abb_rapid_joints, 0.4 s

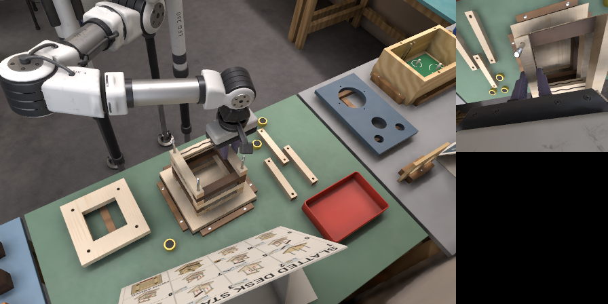R joints 58 100 -90 129 -82 83 72, 606 48 146, 0 0 -100, -1 -100 0, 19. Torso joints 661. Base. Camera 980 -242 841, -45 34 -83, 53 84 6
MoveAbsJ [57.8,100.4,-90.0,129.5,-81.7,83.3,71.9], vmax, fine, tool0;
g_MoveTo 19.3;
Set_torso [660.5];
Set_base [0.0,0.0,0.0];

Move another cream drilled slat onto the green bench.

MoveAbsJ [58.3,102.3,-86.1,128.9,-77.7,85.1,71.2], vmax, fine, tool0;
g_MoveTo 0.3;
Set_base [0.1,0.0,0.0];
